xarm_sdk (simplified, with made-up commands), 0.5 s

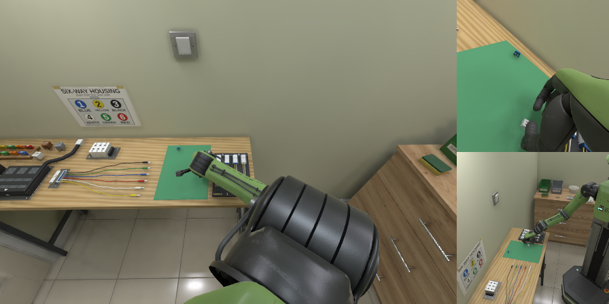R 480 -402 823, 6 -5 -100, 73 -68 8, 10, tips 17 30 106, 18 64 108, 6 44 74, -10 40 66. Head -55 48. Camera 95 -65 1493, 38 -55 -74, -82 -57 0
arm.set_servo_cartesian([479.9, -402.1, 823.2, 175.6, -0.2, 47.1])
arm.set_gripper_position(84)
arm.move_thumb(17.4, 29.5, 106.2)
arm.move_index(17.8, 64.5, 107.7)
arm.move_middle(6.4, 43.6, 74.2)
arm.move_ring(-9.9, 40.3, 65.9)
head.move(-55.0, 48.1)

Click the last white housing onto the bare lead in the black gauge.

arm.set_servo_cartesian([479.4, -401.6, 798.2, 175.6, -0.2, 47.1])
arm.set_gripper_position(86)
arm.move_thumb(17.4, 29.3, 106.3)
arm.move_middle(6.4, 43.6, 74.4)
arm.move_ring(-9.9, 39.8, 65.6)
